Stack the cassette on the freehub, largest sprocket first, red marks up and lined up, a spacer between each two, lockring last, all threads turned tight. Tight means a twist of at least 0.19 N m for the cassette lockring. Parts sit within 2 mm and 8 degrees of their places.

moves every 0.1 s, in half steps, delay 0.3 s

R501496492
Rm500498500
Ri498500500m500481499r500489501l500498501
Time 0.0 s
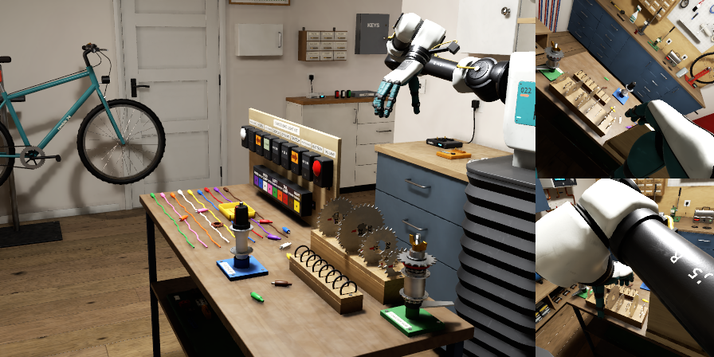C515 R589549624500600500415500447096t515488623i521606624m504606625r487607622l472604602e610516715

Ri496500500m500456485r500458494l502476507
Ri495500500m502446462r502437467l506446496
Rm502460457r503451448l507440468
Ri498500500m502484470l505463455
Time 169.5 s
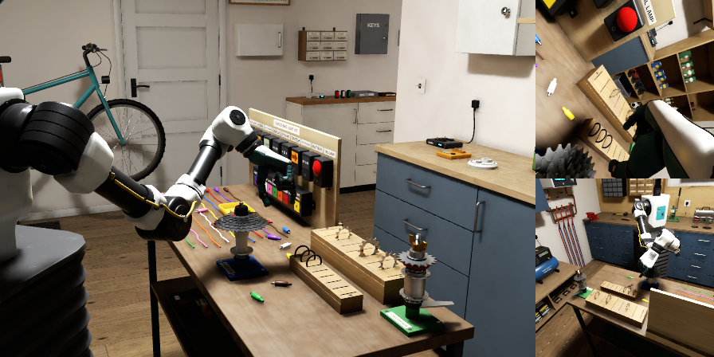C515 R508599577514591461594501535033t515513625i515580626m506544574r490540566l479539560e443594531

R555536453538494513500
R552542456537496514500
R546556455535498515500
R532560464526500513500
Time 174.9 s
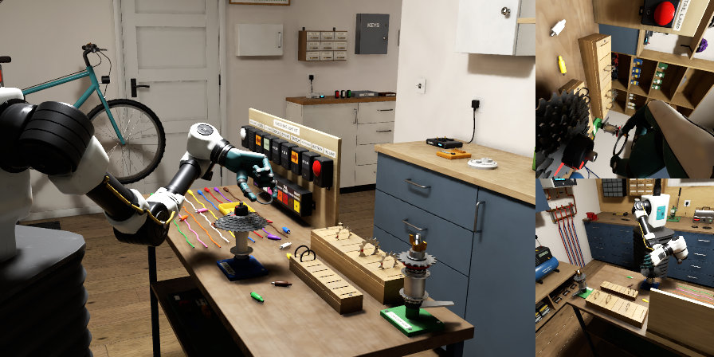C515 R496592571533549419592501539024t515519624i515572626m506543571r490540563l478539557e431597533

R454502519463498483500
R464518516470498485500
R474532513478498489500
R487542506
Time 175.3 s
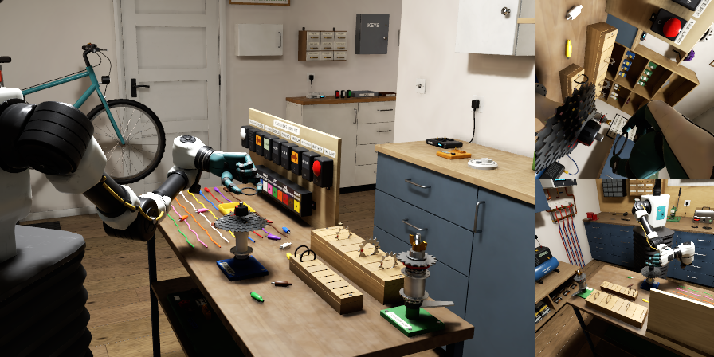C515 R487590574537523410593501538024t515519624i515572626m506543571r490540563l478539557e425595537

R493540501
R497526497500500500500
hold
hold
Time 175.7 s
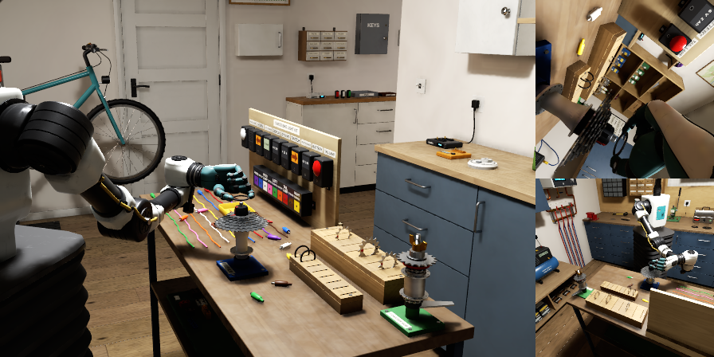C515 R483596577539508408592500539024t515519624i515572626m506543571r490540563l478539557e421596537

hold
R499502498
R499508498
R499514498
R499512498
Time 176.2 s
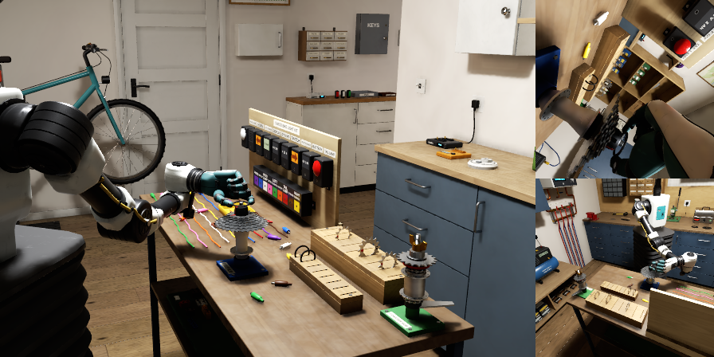C515 R483599576539508408592500539024t515519624i515572626m506543571r490540563l478539557e421596537

R499508498
hold
hold
R497496500
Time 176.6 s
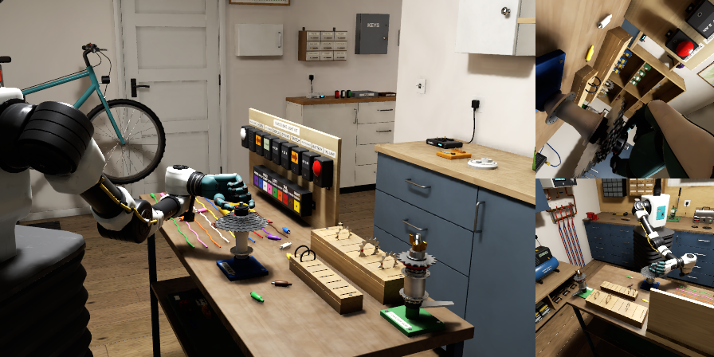C515 R483602576539508408592500539024t515519624i515572626m506543571r490540563l478539557e421596537

hold
R496498498
R496500498
R496504498
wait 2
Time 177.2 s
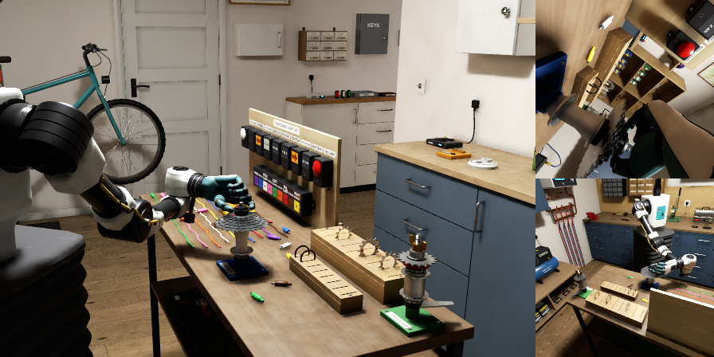C515 R483602577539508408592500539024t515519624i515572626m506543571r490540563l478539557e421596537

R499496498
hold
hold
Rt500502500i501498500
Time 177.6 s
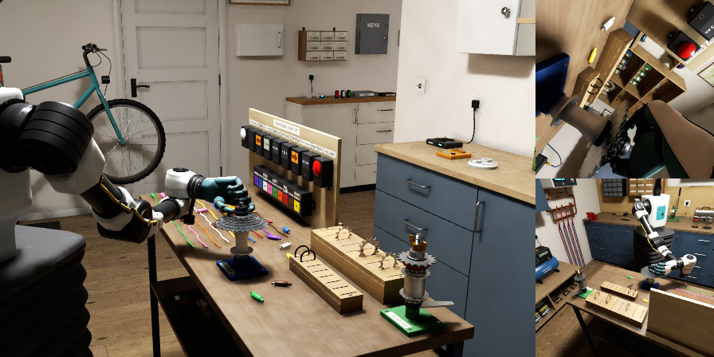C515 R483603577539508408592500539024t515519624i515572626m506543571r490540563l478539557e421596537

Rt500499500i500499500
Rt500498500i500502500
Rt500496500i500504500
Rt500495500i500507500m500500501r500500501l500500501
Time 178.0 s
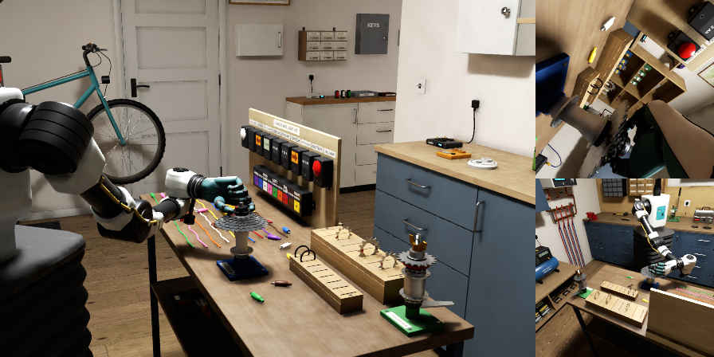C515 R483603577539508408592500539024t515518624i515573626m506543571r490540563l478539557e421596537

Rt500498500m500500502r500500502l500500502
Ri500503500m500500503
Rr500500502
R495488504t501500500l501500501
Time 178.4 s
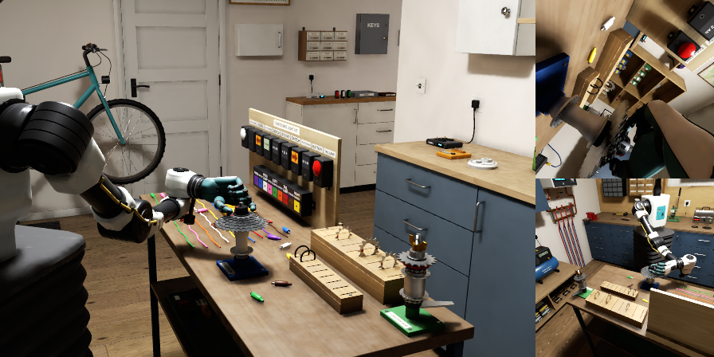C515 R483603577539508408592500539031t514515624i515577626m506543571r490540563l478539557e421596537

R490472513
R491454528504500502500t500490500i500510499
R497440541508500504500i500510500
R517442540518500509500t500492500
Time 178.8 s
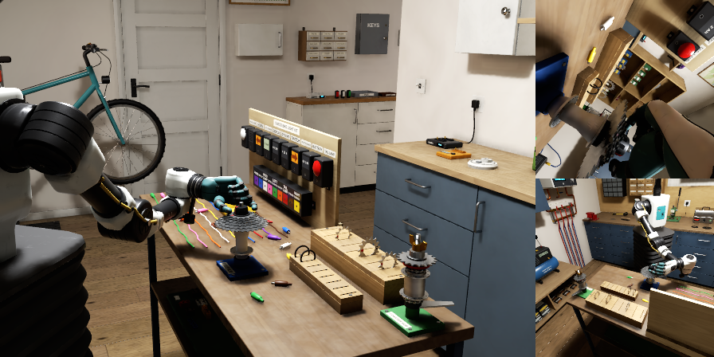C515 R483603577539508408592500539032t515514624i515580626m506543574r490540565l478539559e421596537

R540454527528502513500
R560470511534502516500
R569480503535500518500
R573486498537498517500
